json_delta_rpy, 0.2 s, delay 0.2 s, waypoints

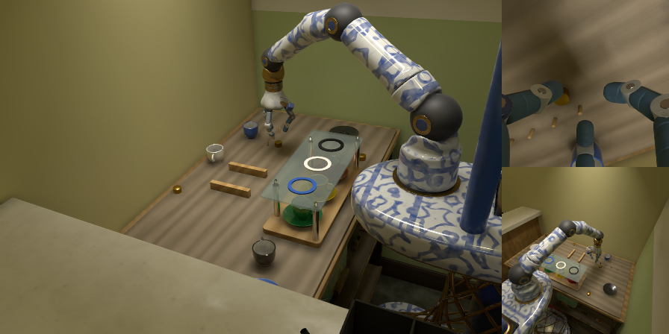R 587 -238 117, 0 0 -100, 87 49 0, 43, tips 0 -32 146, 24 14 146, -24 14 146. Base. Camera -21 1014 839, 42 -74 -53, -89 -46 -7

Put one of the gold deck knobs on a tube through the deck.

{"arm": {"position": {"x": 15.5, "y": -46.0, "z": -30.6}, "rotation": {"roll": 0.0, "pitch": 0.0, "yaw": 3.5}, "grip": 0.31, "thumb": {"thumb_x": 0.0, "thumb_y": 1.0, "thumb_z": 0.0}, "index": {"index_x": 2.0, "index_y": 1.0, "index_z": 0.0}, "middle": {"middle_x": -2.0, "middle_y": 1.0, "middle_z": 0.0}}, "base": {"forward": -0.2, "left": 0.0, "turn_left": 0.0}}
